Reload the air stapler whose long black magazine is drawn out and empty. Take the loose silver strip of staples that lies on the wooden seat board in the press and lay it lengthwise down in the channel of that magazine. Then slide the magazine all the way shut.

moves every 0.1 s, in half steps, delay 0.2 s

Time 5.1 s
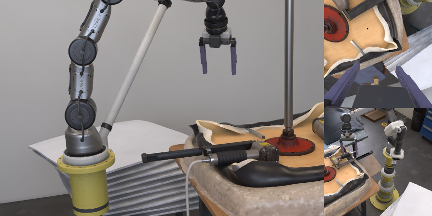C515 R542570615507595531405496532080e466502589

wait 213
R502502500498500500495
R512516504493494495500
R525536510485488490490
R538558516476482484500
R549572522470476481491
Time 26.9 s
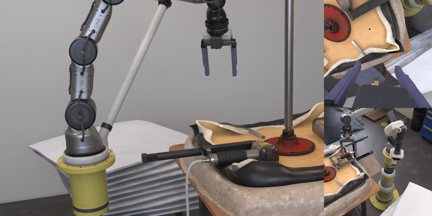C515 R544573616508596528404500529068e466502589

R555582522466474481500
R559584523463472480488
R559584523458470482500
R558584521454468483489
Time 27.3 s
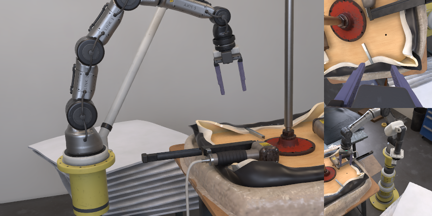C515 R555590620518598507402518508050e475507596

R552580518452468485500
R548570517453470487495
R537550512465478491500
R521532505477486494500
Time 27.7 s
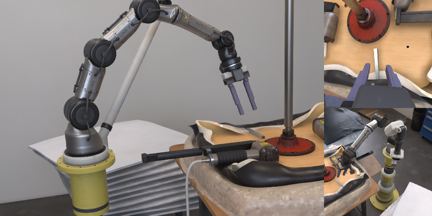C515 R567608625531593478406526476030e487518609

R510514503488494498500
hold
R500500498
R498500498500500500500
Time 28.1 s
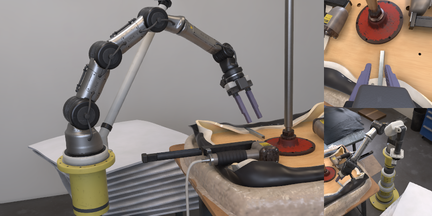C515 R572614627536587467410524464029e492525616

hold
R500500500
hold
hold
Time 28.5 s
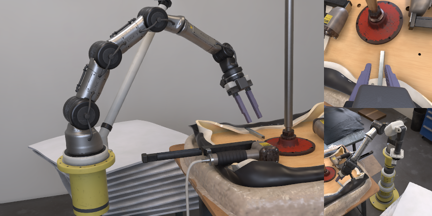C515 R572614626536587467410524464029e492525616

hold
hold
hold
hold
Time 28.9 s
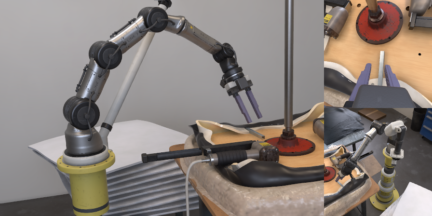C515 R572614626536587467410524464029e492525616

hold
hold
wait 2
R501518494
R502536486500502500500
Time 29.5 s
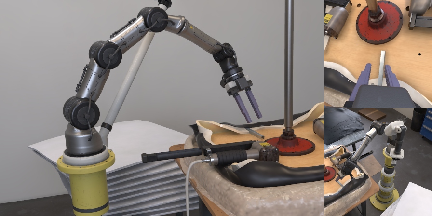C515 R572614626536587467410524464029e492525616

R502538486
R503530492
R503526496
R500522498
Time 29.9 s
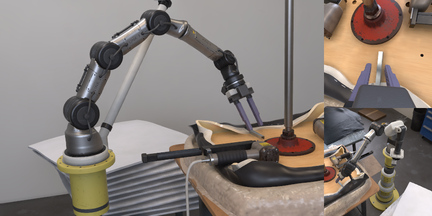C515 R572621624536587467409524465029e494528616

R500512500
hold
hold
R500500500500500500494
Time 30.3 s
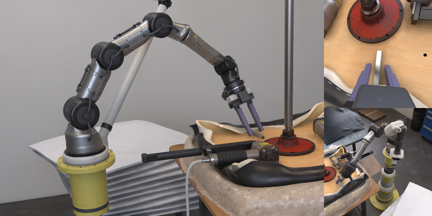C515 R572624624536587467409524465029e495530616

hold
hold
hold
R500500500500500500493
hold
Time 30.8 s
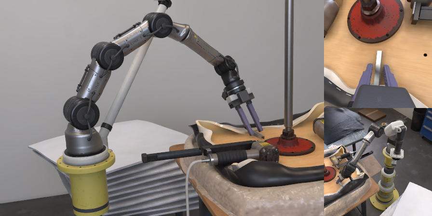C515 R572624624536587467409524465023e495530617

R500500500500500500493
hold
R500500500500500500496
hold
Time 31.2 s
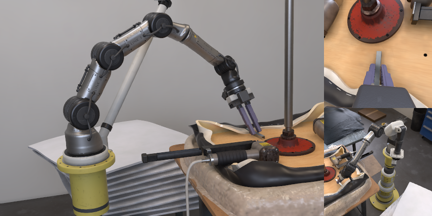C515 R572624624536587467409524465011e495530616

R500500500500500500496
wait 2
R500494498494500497500
R503488492487500494500
R506486485487500494500
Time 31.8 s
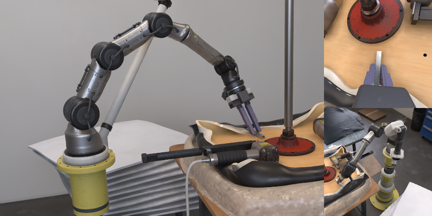C515 R572624623537586466410524465011e495530617

R509484479488500496500
R508482473492498499500
R505480468496492501500
R490472474499482506500
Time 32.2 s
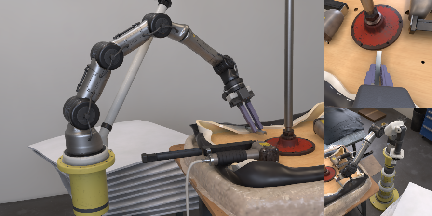C515 R574620619540582458411524462011e495529617

R474458482499474510500
R463456480496470512500
R457460477496466512500
R453468477497466510500
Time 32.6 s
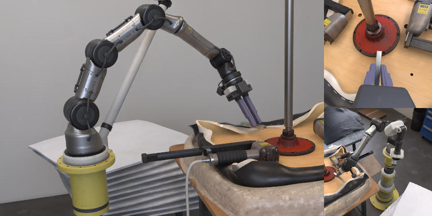C515 R569612614541584464418517446011e487520610

R451476476497466510500
R447484474497466510500
R442488471497466508500
R436492466497466506500
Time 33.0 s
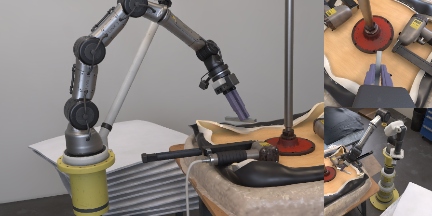C515 R559607609544586473432511427011e478513604

R432496466495466505500
R434500466495466505500
R438502468495464505500
R440502469495464503500
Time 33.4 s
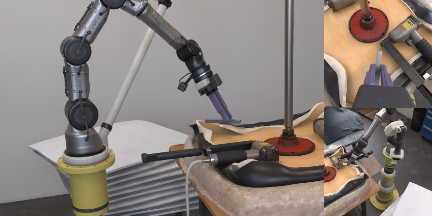C515 R545605602546587482454506411011e464505596

R440502469493466503500
R440504469494466501500
R444506471496466501500
R455504477496474499500
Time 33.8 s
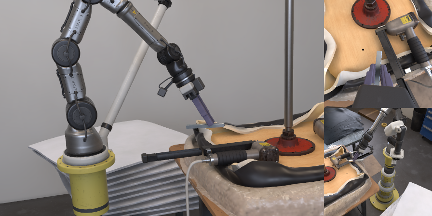C515 R531606595548587492480502402011e451501590

R468504483496480499500
R474504486496484501500
R474504488496484501500
R475504488498486500500
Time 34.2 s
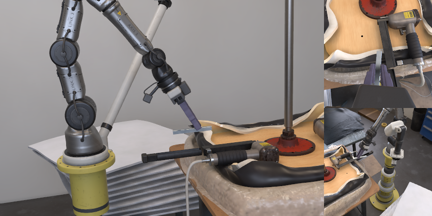C515 R521607590549587499500499400011e443497586

R482504487498490500500
R485502490498490500500e482504497
R487502492500490500500e474510498
R487502492500490500500e472514498
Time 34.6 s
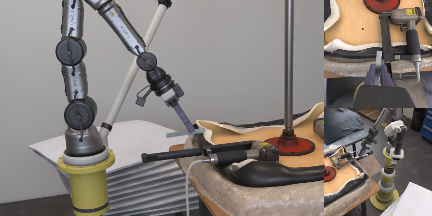C515 R517608588549587501507497400011e441496586

R487502492502490498500e474514500
R487502494500492498500e476512500
R487502494498492498500e475512502
R485502492498490500500
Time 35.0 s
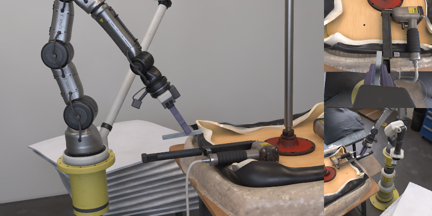C515 R514608586550587504514496401011e434499586

R483502489498490500500
R485504492498492500500
hold
R498500500500498500500
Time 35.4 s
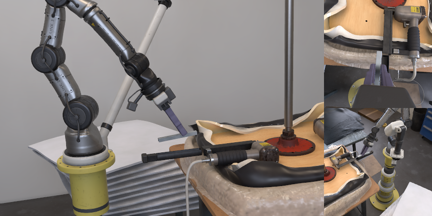C515 R511608585550586506520495402011e430501587

hold
hold
hold
R502510488
R506520475502500498500
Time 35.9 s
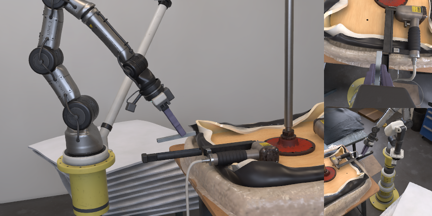C515 R510609584550586507522495403011e428502587

R506524473
R503524478502500500500
R502522486
R501520494
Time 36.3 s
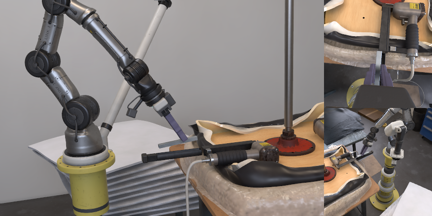C515 R511613580551586508522496403011e429508588

R500518498
R500516500
R500510500
hold
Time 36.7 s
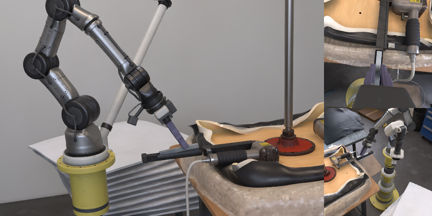C515 R511617578550586508522497403011e431511587

hold
R498500500500500500510
hold
R500500500
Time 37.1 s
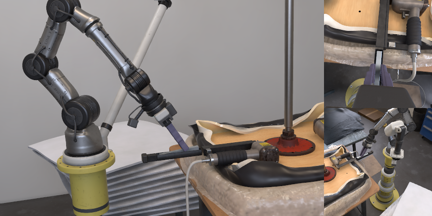C515 R511618578550586508522496403011e431512587

hold
R498498500
R488486498499502508500
R475476494496502516493
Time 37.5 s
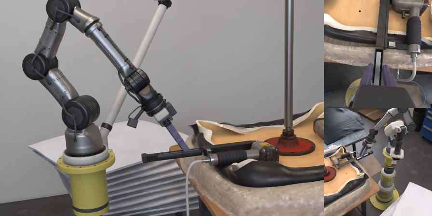C515 R511618578550586508522496403021e431512587

R447480488494500523500e498452500
R420490484493500531495e479466507
R404496479491502535500e466482511
R398498477490502537497e457496516
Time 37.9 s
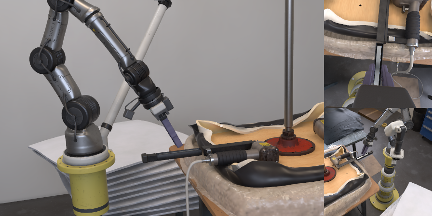C515 R504614577541591506522496403014e431503587

R399498475490502537500e455508517
R409502476491502533500
R436522484492502523500
R467542491496500512500e519514495
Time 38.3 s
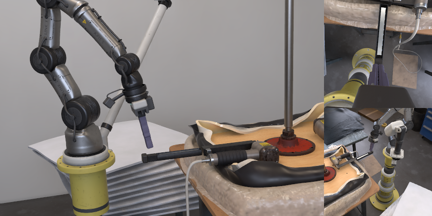C515 R483613572515599499522496403000e422502590

R494542497500500502500e523516493
R510528501501500496500
R508514501
hold
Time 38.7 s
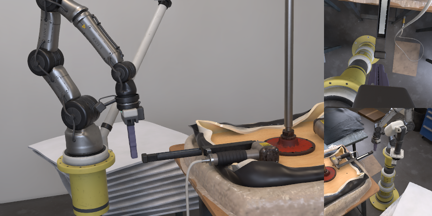C515 R474620570505600496521495402000e424504590

R502498500
R502498500
hold
hold
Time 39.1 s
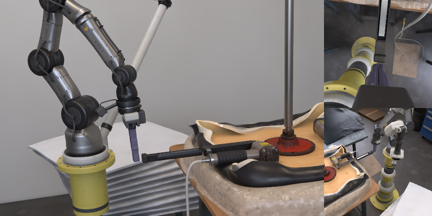C515 R475622570506600496522495403000e426505589

R510502503501500494500
R523502506504500486500
R539502508505498481500
R553500512506498477500
R562500515506498471500
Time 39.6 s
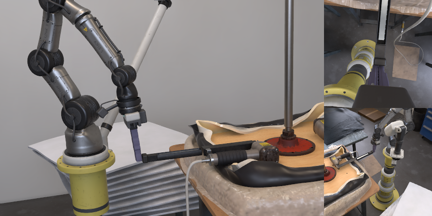C515 R479622571513599498522495402000e426505589

R569502514507498467500
R569502514507498467500
R564500516507500467500
R564500516506500473500
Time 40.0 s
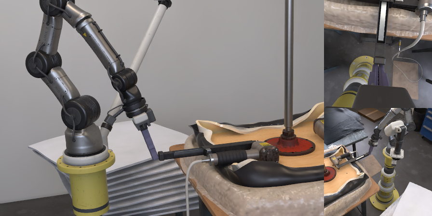C515 R493623574535594503522495403000e425511590

R565500514505498479500
R562498515504498486500
R558498515
R545500511500500498500
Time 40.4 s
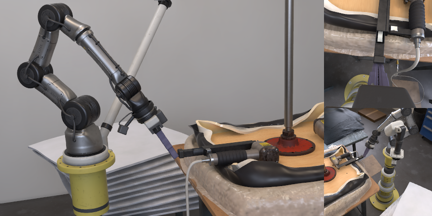C515 R507623577552585507522495403000e425520589

R529500506500500498500
R519498505
R516498504
R510500503500500498500
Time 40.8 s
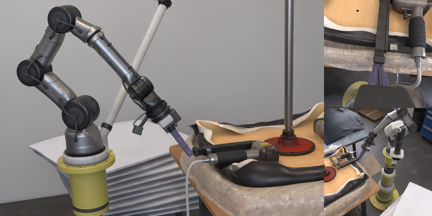C515 R516623579553584507522495403000e432519587

hold
hold
hold
R490492497
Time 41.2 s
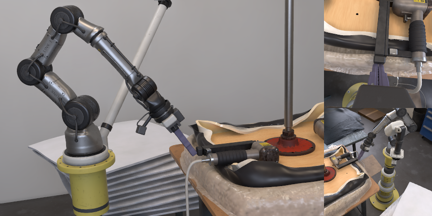C515 R518623580554584507521495402000e433520586

R477482494500500500536
R470464496500500502500
R470446496500500502540
R474440498500500502540
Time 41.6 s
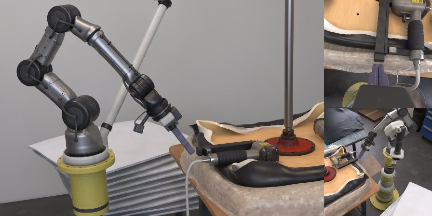C515 R514620579554584507522495402010e428516588

R478444499500500502540
R482460497500500502534
R488476498
R496488499
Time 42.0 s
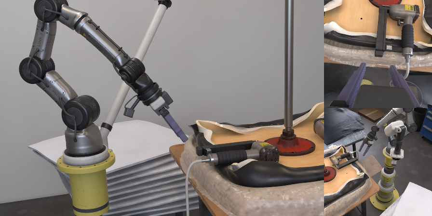C515 R509607578553585507522495402068e419510591

R500496500
hold
hold
R500500500
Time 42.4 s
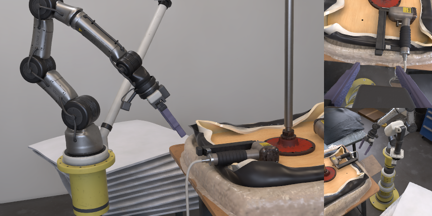C515 R508605578552585507522495403080e418509591

hold
hold
hold
hold
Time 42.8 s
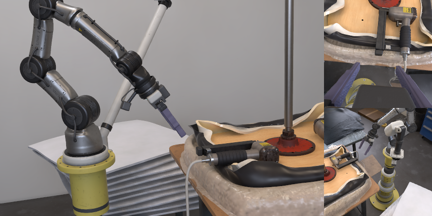C515 R508605578552585507522495403080e418509591

hold
hold
hold
hold
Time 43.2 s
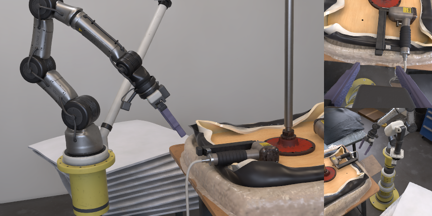C515 R508605578552585507522495403080e418509591

done
